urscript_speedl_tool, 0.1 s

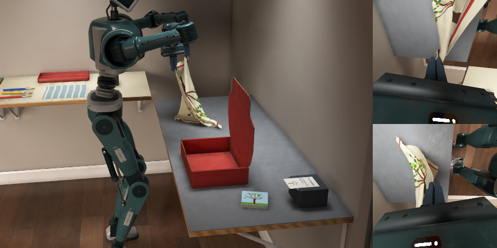R -67 702 2478, 7 100 2, -94 7 -33, 3. L 5 689 2701, 18 98 2, -98 17 8, 2. Base. Camera 996, 0 38 93, 100 1 0

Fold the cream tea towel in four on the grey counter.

speedl(in_tool([0.111, 0.070, -0.178, 0.10, 0.02, -0.39]), a=5) # right
rq_move(255) # right
speedl(in_tool([0.093, 0.096, -0.186, -0.03, 0.02, 0.39]), a=5) # left
rq_move(252) # left
set_base([0.000, 0.000, 0.00])
